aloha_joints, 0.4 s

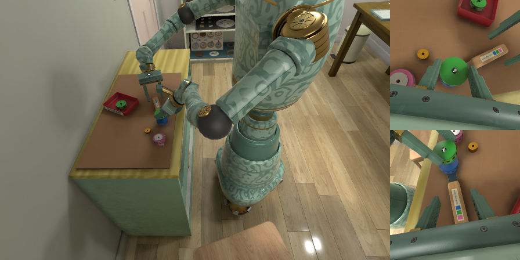R joints 65 33 -84 70 -80 64 -99, 504 -95 69, -9 70 -71, 99 12 0, 56. L joints 69 26 -104 105 31 -66 -83, 485 17 73, 62 -33 -71, -46 -89 0, 50. Torso joints 375. Base. Camera 397 739 728, -6 -67 -74, -99 15 -6
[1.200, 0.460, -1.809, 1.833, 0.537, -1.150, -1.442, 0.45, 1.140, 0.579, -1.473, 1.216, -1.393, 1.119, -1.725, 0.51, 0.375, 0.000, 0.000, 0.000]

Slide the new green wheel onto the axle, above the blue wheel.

[1.200, 0.461, -1.809, 1.833, 0.537, -1.150, -1.442, 0.41, 1.140, 0.554, -1.479, 1.167, -1.385, 1.161, -1.798, 0.51, 0.375, 0.000, 0.000, 0.000]
